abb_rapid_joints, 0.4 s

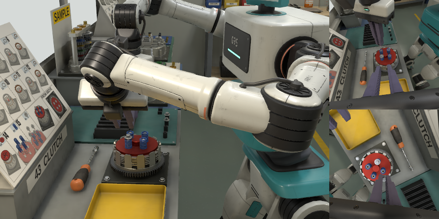R joints 108 13 -97 92 -72 88 -145, 427 -6 149, 0 -1 -100, 67 -74 0, 10. L joints 93 57 -83 92 -47 80 -67, 451 157 196, -15 -69 -71, -98 20 0, 20. Torso joints 356. Base. Camera 484 970 549, -14 -92 -37, -99 15 0
T_ROB_R: MoveAbsJ [108.2,13.2,-96.6,91.8,-72.3,87.6,-144.8], vmax, fine, tool0;
T_ROB_R: g_MoveTo 9.8;
T_ROB_L: MoveAbsJ [92.7,57.0,-83.4,92.1,-47.2,80.3,-66.7], vmax, fine, tool0;
T_ROB_L: g_MoveTo 19.9;
Set_torso [355.9];
Set_base [0.0,0.0,0.0];

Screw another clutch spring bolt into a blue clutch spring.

T_ROB_R: MoveAbsJ [106.7,11.7,-98.1,91.0,-73.9,85.3,-147.8], vmax, fine, tool0;
T_ROB_R: g_MoveTo 5.9;
T_ROB_L: MoveAbsJ [92.6,57.0,-83.4,92.1,-47.2,80.3,-66.8], vmax, fine, tool0;
